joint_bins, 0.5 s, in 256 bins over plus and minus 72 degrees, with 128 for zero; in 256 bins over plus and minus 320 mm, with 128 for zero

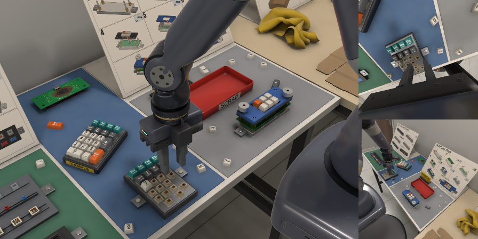R joints -29 41 107 5 34 -141, 369 185 866, -5 3 -100, -25 -97 -2, 28. Torso joints 539. Base. Camera -11 604 1477, 49 -57 -66, -76 -65 0

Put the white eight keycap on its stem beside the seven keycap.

145 130 139 135 121 117 65 128 128 128 128
